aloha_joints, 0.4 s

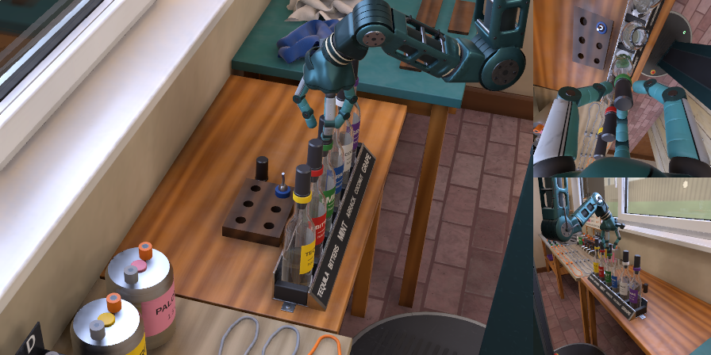R joints -42 -12 132 -26 -88 -144, 305 139 268, 0 0 -100, -100 0 0, 35, tips 0 -25 152, 23 13 152, -22 13 152. Torso joints 826. Base. Camera -208 1405 1174, 36 -71 -60, -88 -46 3
[-0.735, -0.211, 2.301, -0.448, -1.537, -2.517, 0.24, 0.000, -0.025, 0.152, 0.023, 0.013, 0.152, -0.022, 0.013, 0.152, 0.826, 0.000, 0.000, 0.000]

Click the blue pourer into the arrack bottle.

[-0.735, -0.208, 2.310, -0.449, -1.549, -2.522, 0.32, 0.000, -0.034, 0.153, 0.029, 0.017, 0.153, -0.029, 0.017, 0.153, 0.826, 0.000, 0.000, 0.000]
